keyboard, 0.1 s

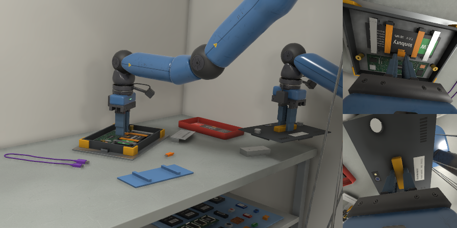R 381 363 1530, 0 100 0, 63 0 -77, 21. L -135 418 1565, 1 100 0, -35 0 -94, 17. Base. Camera 1317, 1 22 98, 100 -6 0

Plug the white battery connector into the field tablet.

R> x21 L> f3 x17
